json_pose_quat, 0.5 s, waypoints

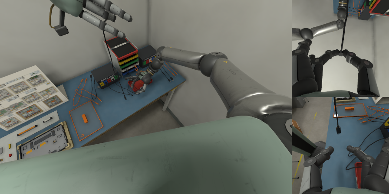R 525 -12 134, -36 73 -58, 90 45 0, 33, tips 0 -27 145, 23 103 129, 0 24 146, -23 103 129. L 505 25 597, 35 -71 -61, 90 44 0, 5, tips 0 14 143, 23 -78 145, 0 -9 143, -23 -78 145. Base. Camera 120 -12 756, 47 -9 -88, -19 -98 0
{"right": {"position": [0.525, -0.012, 0.134], "rotation": [0.389, -0.467, -0.756, -0.243], "gripper": 0.033, "thumb": [0.000, -0.027, 0.145], "index": [0.023, 0.103, 0.129], "middle": [0.000, 0.024, 0.146], "ring": [-0.023, 0.103, 0.129]}, "left": {"position": [0.505, 0.025, 0.597], "rotation": [0.372, 0.473, 0.764, -0.233], "gripper": 0.005, "thumb": [0.000, 0.014, 0.143], "index": [0.023, -0.078, 0.145], "middle": [0.000, -0.009, 0.143], "ring": [-0.023, -0.078, 0.145]}, "base": [0.000, 0.000, 0.000]}

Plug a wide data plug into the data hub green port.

{"right": {"position": [0.492, 0.055, 0.128], "rotation": [0.404, -0.412, -0.788, -0.215], "middle": [0.000, 0.025, 0.146]}, "left": {"position": [0.504, 0.025, 0.597], "gripper": 0.000, "thumb": [0.000, -0.019, 0.123], "middle": [0.000, 0.037, 0.100]}}
